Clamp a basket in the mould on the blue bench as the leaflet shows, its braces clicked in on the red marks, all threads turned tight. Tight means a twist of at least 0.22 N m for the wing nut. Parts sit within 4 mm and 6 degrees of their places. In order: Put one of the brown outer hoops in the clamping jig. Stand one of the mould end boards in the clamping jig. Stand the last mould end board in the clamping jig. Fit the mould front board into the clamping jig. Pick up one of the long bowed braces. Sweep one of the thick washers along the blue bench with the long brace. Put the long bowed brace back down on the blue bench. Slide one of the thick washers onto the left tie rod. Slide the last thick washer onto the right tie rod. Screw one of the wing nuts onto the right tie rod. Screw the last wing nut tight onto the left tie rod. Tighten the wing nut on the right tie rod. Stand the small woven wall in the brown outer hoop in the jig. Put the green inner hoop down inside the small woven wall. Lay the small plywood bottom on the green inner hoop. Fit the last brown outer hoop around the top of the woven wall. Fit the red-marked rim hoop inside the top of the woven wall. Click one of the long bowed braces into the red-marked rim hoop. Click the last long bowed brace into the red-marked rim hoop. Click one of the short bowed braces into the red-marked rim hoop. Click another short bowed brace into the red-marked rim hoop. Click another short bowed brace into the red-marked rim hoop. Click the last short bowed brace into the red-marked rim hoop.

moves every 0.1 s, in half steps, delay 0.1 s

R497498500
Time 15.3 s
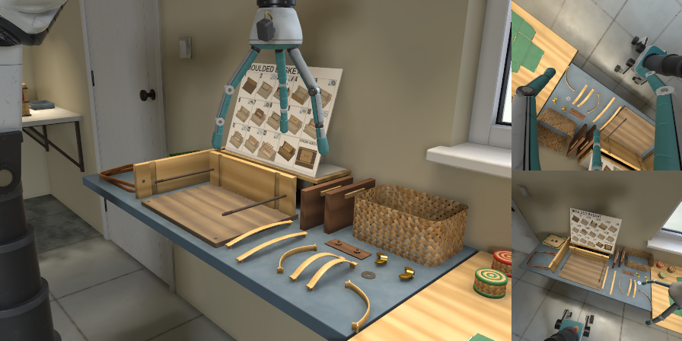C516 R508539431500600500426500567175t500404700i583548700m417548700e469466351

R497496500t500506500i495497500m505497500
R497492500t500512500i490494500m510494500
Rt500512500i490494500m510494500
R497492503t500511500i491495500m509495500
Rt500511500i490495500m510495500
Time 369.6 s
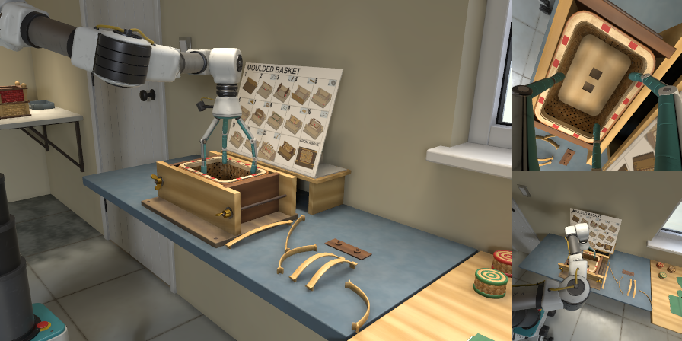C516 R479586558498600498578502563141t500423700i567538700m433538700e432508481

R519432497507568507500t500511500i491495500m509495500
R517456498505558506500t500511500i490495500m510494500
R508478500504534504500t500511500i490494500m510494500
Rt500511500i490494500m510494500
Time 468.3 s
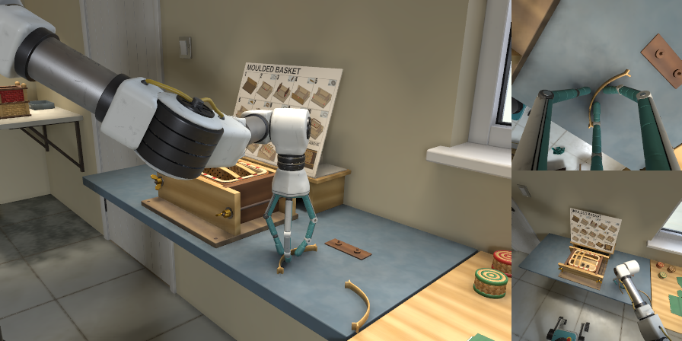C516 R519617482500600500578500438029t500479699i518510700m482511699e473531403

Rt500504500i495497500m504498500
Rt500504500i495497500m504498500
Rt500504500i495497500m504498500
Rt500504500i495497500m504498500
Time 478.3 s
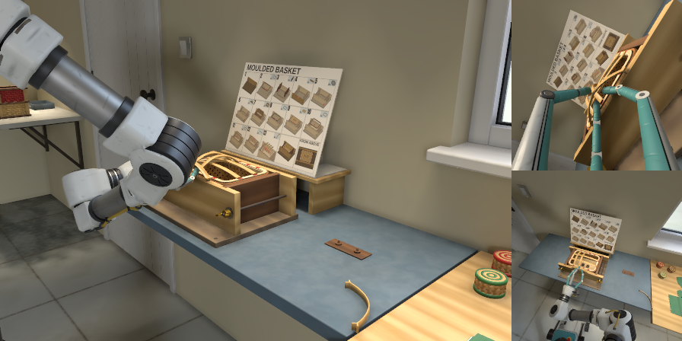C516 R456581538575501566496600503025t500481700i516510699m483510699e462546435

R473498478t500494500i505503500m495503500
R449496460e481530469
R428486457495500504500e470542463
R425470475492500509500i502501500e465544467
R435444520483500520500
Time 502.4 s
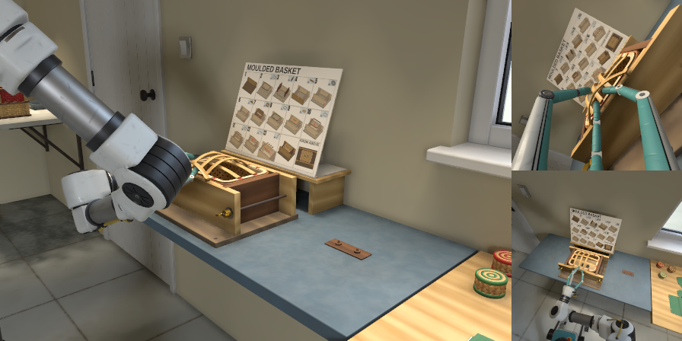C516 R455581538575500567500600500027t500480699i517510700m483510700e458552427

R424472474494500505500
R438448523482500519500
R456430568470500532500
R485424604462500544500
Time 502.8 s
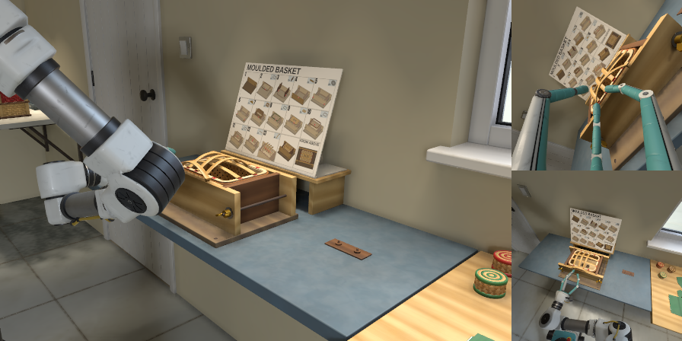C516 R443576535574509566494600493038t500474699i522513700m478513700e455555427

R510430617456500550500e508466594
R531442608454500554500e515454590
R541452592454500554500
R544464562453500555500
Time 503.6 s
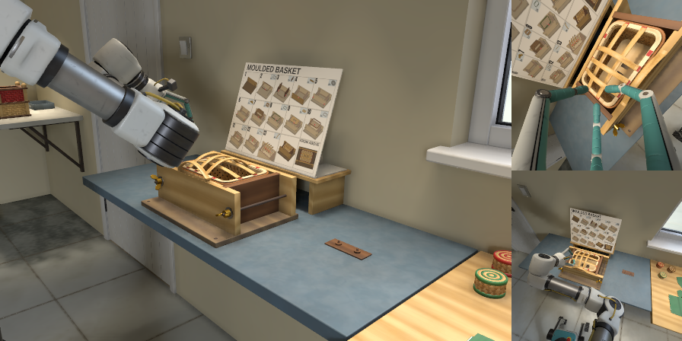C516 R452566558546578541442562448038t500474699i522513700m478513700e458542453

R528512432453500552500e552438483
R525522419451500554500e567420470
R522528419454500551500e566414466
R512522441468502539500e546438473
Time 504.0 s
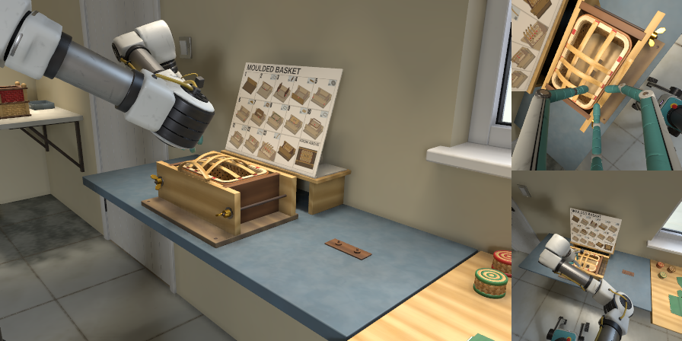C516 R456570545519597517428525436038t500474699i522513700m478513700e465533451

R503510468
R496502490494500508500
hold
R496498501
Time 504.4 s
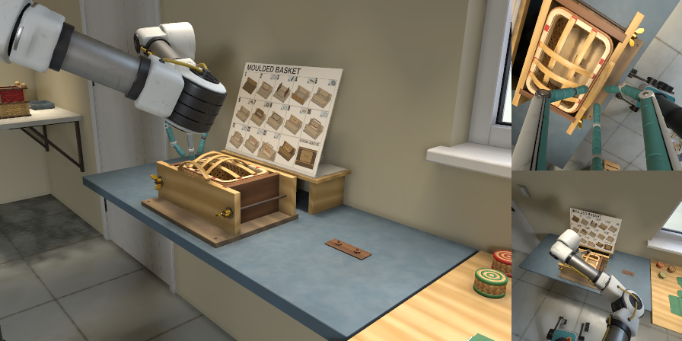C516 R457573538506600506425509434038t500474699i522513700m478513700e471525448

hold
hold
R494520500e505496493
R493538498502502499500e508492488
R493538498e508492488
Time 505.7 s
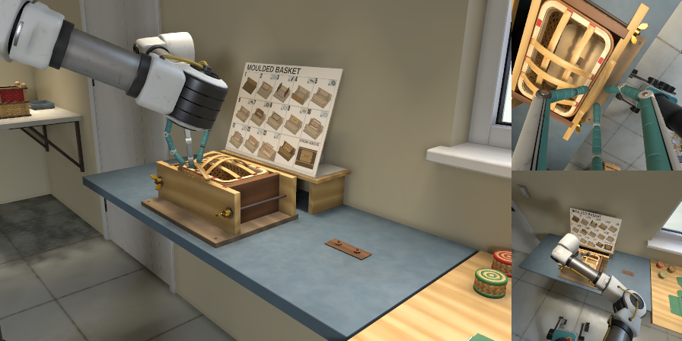C516 R456578538507600506425509435032t500477699i520511700m481511700e472523447

Rt500505500i495497500m505497500
Rt500505500m505497500
Rt500505500i495497500m505497500
Rt500501500i495497500m505497500
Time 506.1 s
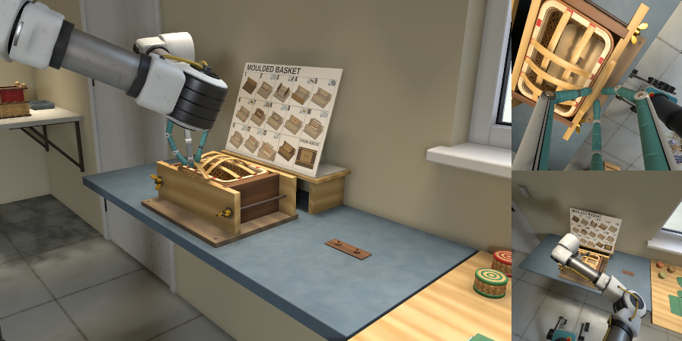C516 R456578538507600506425509435020t500483700i514508700m486508700e472523447

Rt500499500i495497500m501499500
Ri495496499m500500499
Ri495496499
Rt500502499i499499499m502498499
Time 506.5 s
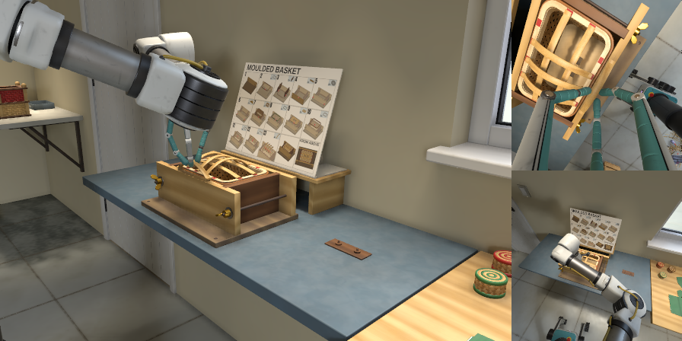C516 R456578538507600506425509435016t500481700i509506700m488507700e472523447

Rt500506498i496497498m507495498
hold
Rm504497499
Ri497496499
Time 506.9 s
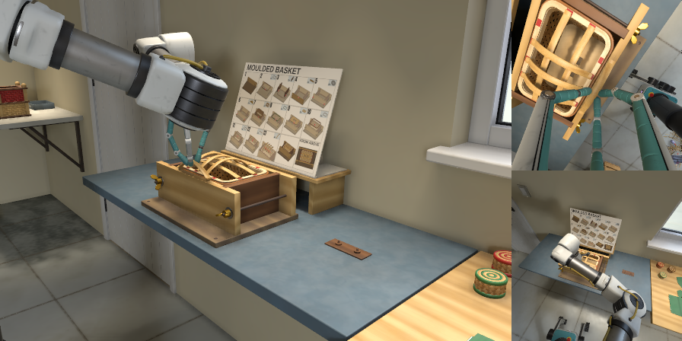C516 R456578538507600506425509435011t500482699i507506699m493506699e472523447

Rm502497499
Rm503497499
hold
hold
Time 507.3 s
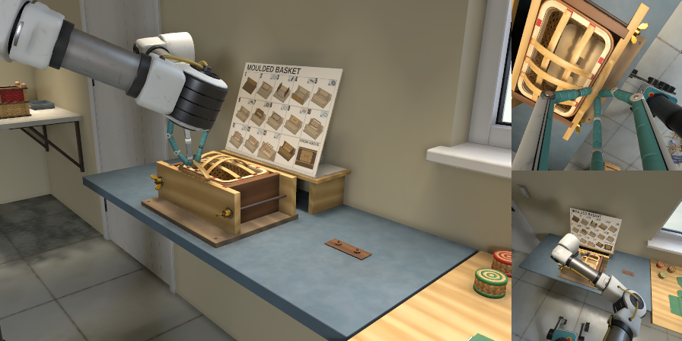C516 R456578538507600506425509435011t500482699i507505699m493506699e472523447

R497480500500502500500
R501462502500510500500e512468505
R514432509498536501500e525426513
R530418516500568503500e530398522
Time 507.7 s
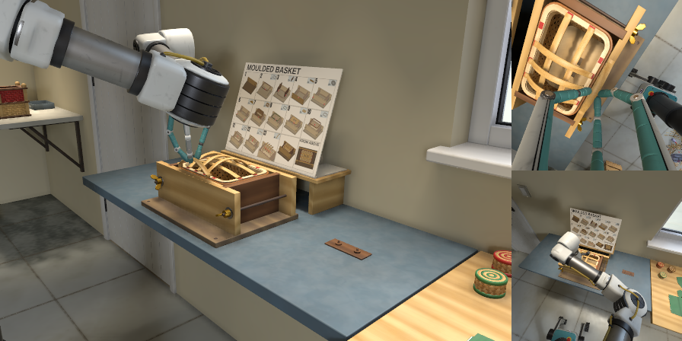C516 R456575539507600506423509437010t500482699i507505699m494506699e473522447

R545422521500592503500e522404526
R557442522498604504500e508438525
R568460520500608503500m501497499e504448523
R577476518498610501500e500462518
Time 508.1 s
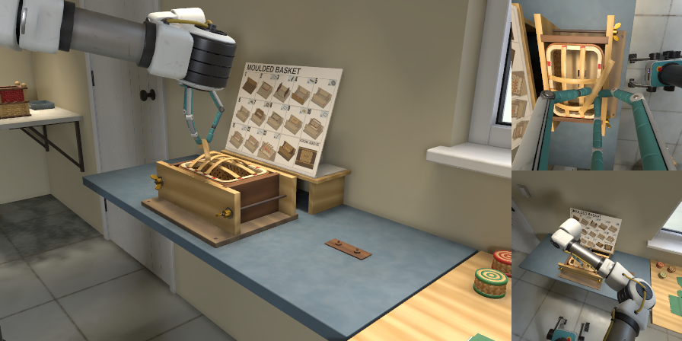C516 R463564541507600502403507476010t500482699i507505699m494506699e476507451

R583496512499612498500e497478518
R580520509499610498500e492500518
R570556510499604496500e486522520
R556582512499592496500
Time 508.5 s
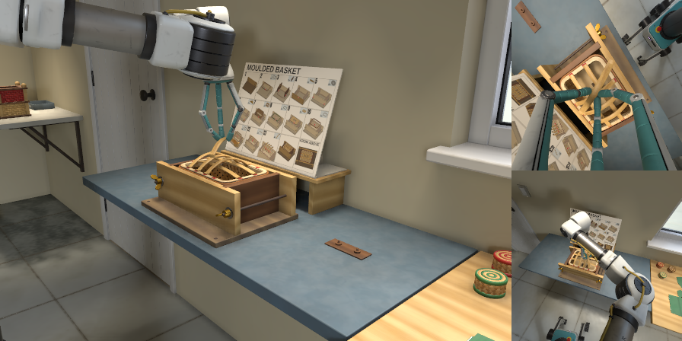C516 R477563544506600497409507540010t500482699i507505699m493506699e476502455

R535572509499562496500
hold
R503510500502510496500
hold
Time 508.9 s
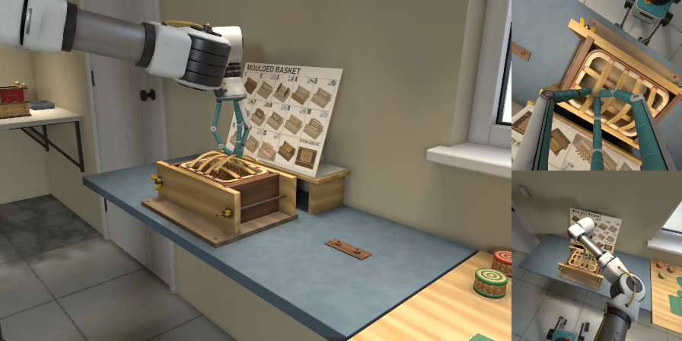C516 R485574545505600493434509574010t500482699i507505699m493506699e473507458

R496498498m500496499
hold
R498504501501500502500m502497499
R500514500503502503500
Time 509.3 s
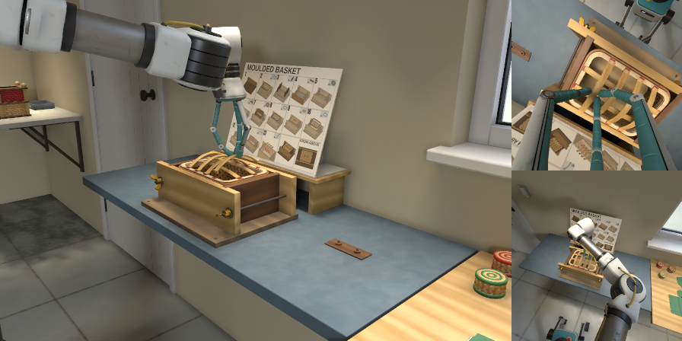C516 R485575545506600494434509575011t500482699i506505699m493505699e473508457

R499522498501504504500
R499522498
R497514500501502502500
hold
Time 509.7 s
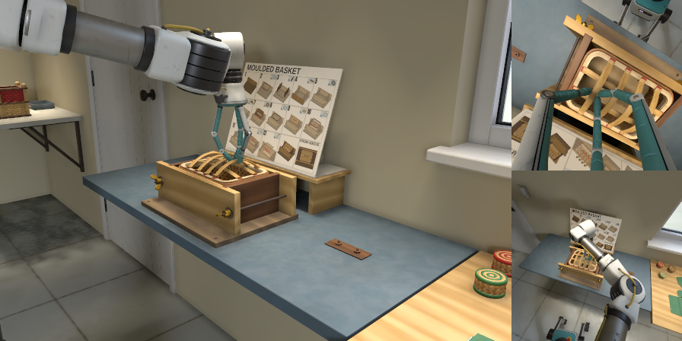C516 R485578545504600494435507576010t500482699i506505699m493505698e473509457

hold
hold
Rt500504499i498498499m501498499
Rt500501500i499499500m500499500
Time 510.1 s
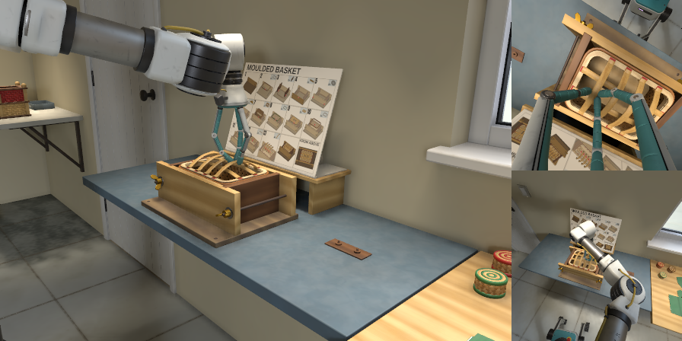C516 R485579545504600495435506576010t500482699i506505699m493505698e473510457

Rt500499500i501500500m499500500
Rt500499500i502500500m499501500
Rt500498500i502501500m498501500
Rt500498500i503501500m497501500
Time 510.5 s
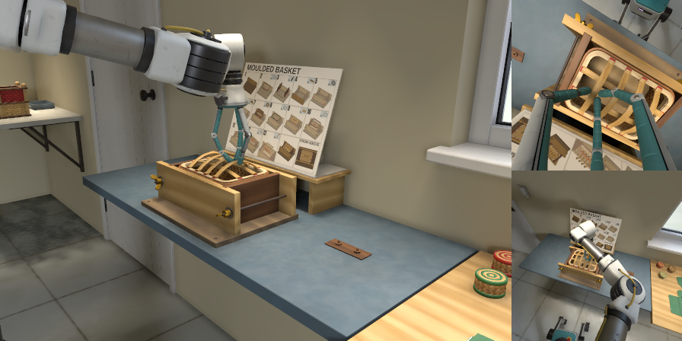C516 R485579545504600495435506576013t500480700i507506699m492506699e473510457

Rt500496500i506503500m494503500
Rt500497500i508504500m492503501
Rt500500499i507503500
Rt500503500
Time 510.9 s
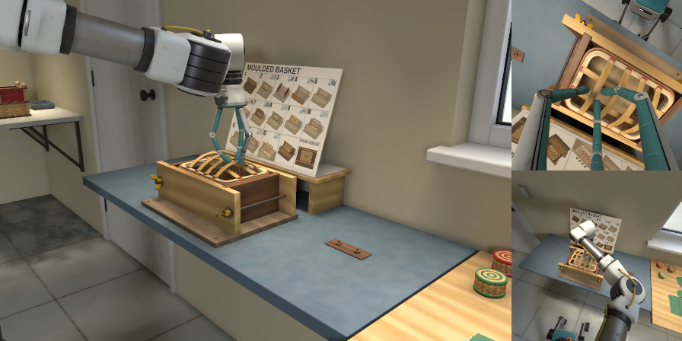C516 R485579545504600495435506576026t500476700i514510699m485509699e473510457

R497496500i502500500m498501500
R497484500
R499472498
R508472488505498503500
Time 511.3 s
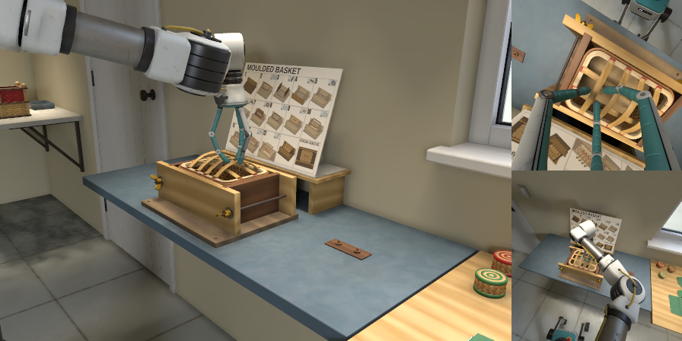C516 R485578545504600495435506576027t500480700i517510699m483510699e473510457

R514482477509498508500
R514492477
hold
hold
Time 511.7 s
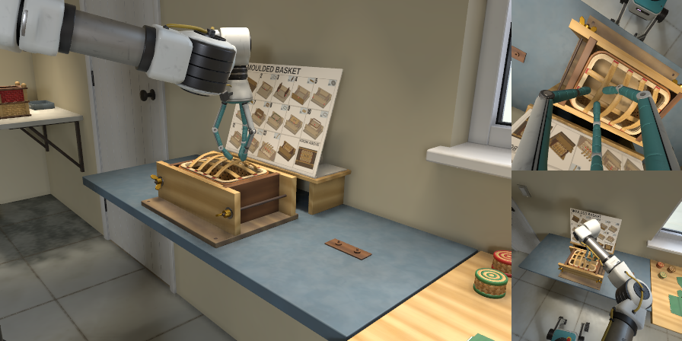C516 R487575542501600499435501576028t500480700i517510699m482510699e475509452

R497498500
R497498500500500500500
hold
R499502498t500501500
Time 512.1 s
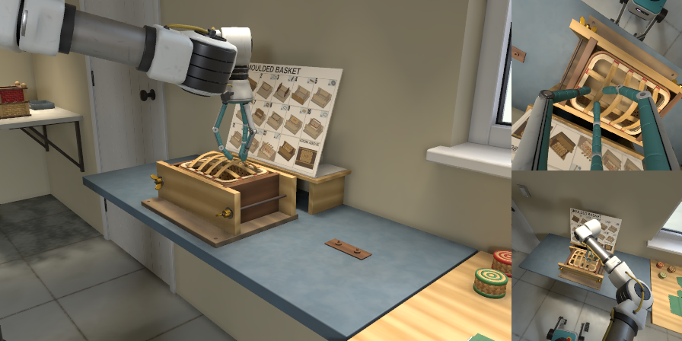C516 R487575542500600499435501576028t500480700i517510699m482510699e476509451

R497508497t500512496i487492495m514492495
R496512498t500502500i499499500m502499500
R495516497t500507498i492496498m508495498
R496516498t500518494i478488491m521487491
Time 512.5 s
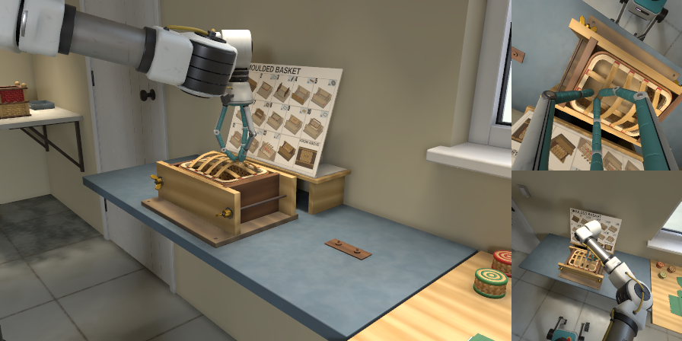C516 R488577542500600499435501576014t500485698i512507697m489507698e476510451

R495518497t500503499i496498499m504497499
R495522497t500491503i509505504m491506504
R495526497501500502500i513508506m488509506
R495528497i514509506m487510506
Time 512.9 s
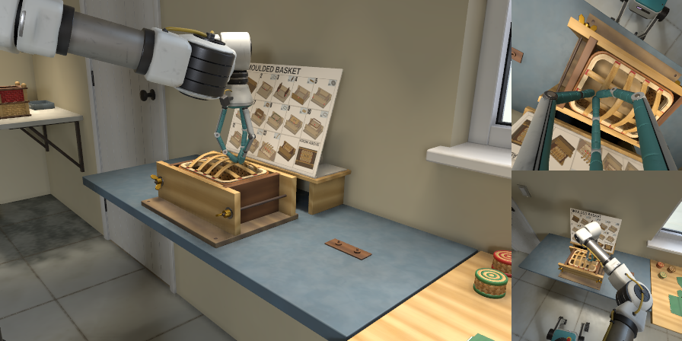C516 R487578542501600500435500576002t500489697i505502695m495501695e475511451

R496528498i516510507m485511507
Ri517510508m483512508
Ri519511508m481512508
Ri521511508m479513508
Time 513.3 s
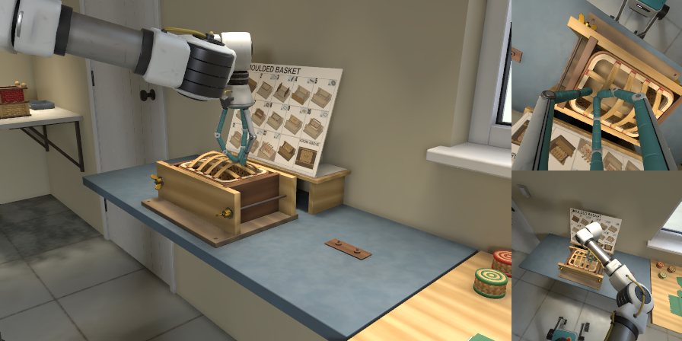C516 R488578542500600502435499576008t500483699i506504695m494504696e476511450

Ri522512508m479513508
R492524499i523513509m479512508
R493494498i523513508m480511507
R496464501i521511507m482509506
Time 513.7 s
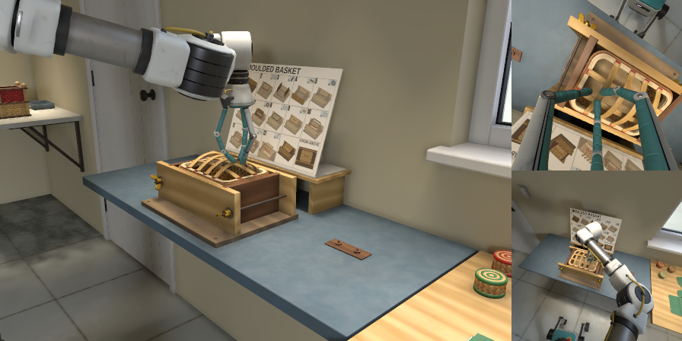C516 R488578542500600502435498576018t500483699i511507698m487509699e476511450

R497460503i518509505m486507504
R497464503i498498499m503497499e505478503
Ri486492496m513492496
Ri484491495m514492495
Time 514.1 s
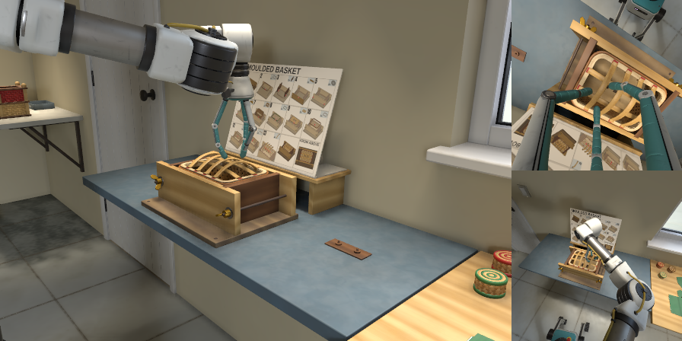C516 R487573542500600500435499576040t500483699i528516704m473516704e476509451

Rm510495497
hold
R498484483t500493501i504503500m496502500
R503464452t500488501i510506500m490506500
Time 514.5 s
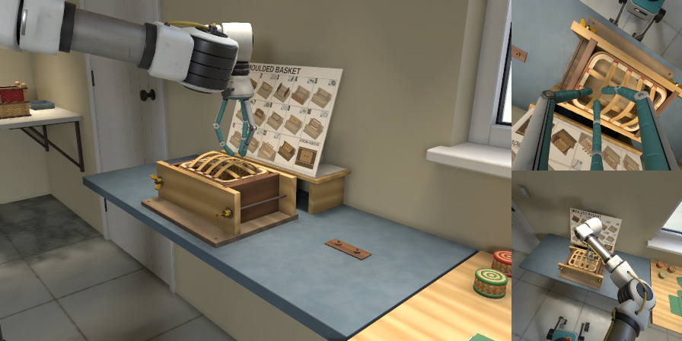C516 R488572542500600500435499576021t500483699i515508700m485509700e476508450

R509444425t500484500i514508500m485508500
R513434409t500487500i512507500m488507500
R512432404
R510434406t500497500
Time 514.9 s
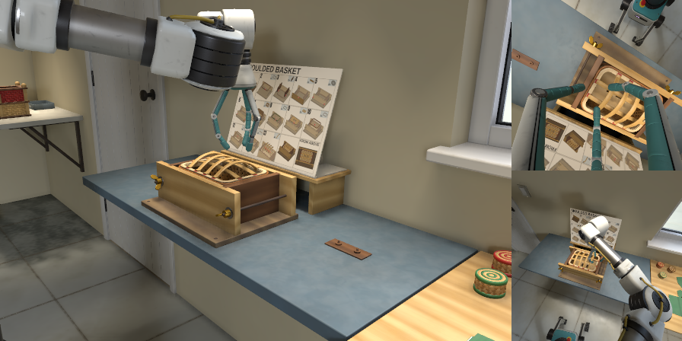C516 R490564530500600501435499576056t500465700i530517700m470517700e480505440

R510434406
R510432406e517464416
R509442423e513460430
R504464454e507470457
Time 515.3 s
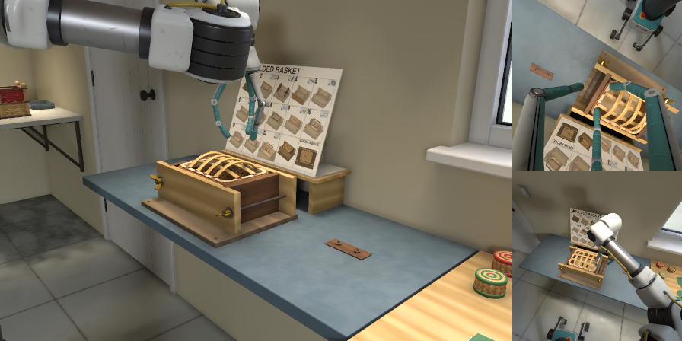C516 R492553514500600501435499576059t500464700i531518700m469518700e484501425

hold
hold
hold
hold
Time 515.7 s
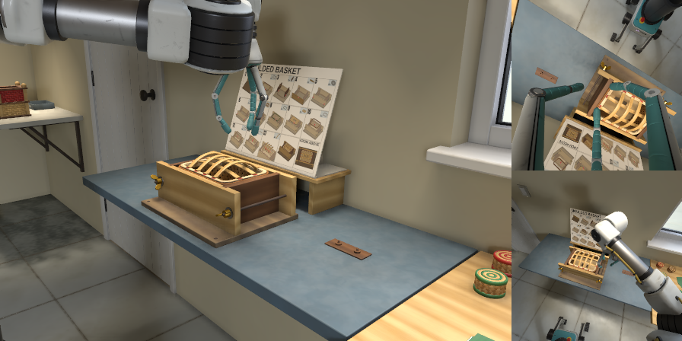C516 R493550510500600501435499576059t500464700i531518700m469518700e485497420

R496496498
hold
hold
hold
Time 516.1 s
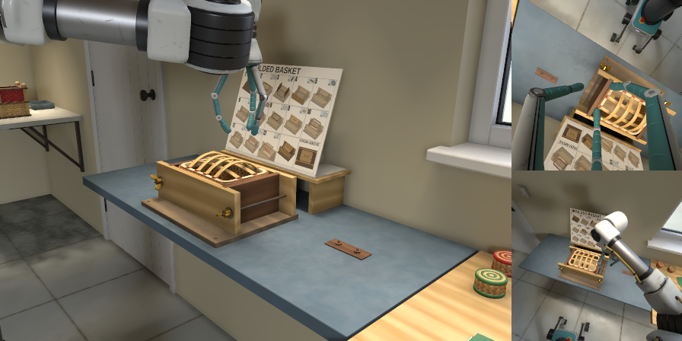C516 R493550510500600500435499576059t500464700i531518700m469518700e485497420

hold
hold
hold
hold
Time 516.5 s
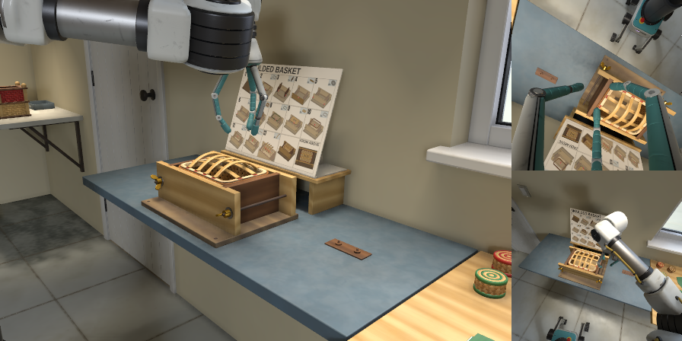C516 R493550510500600500435499576059t500464700i531518700m469518700e485497420

done
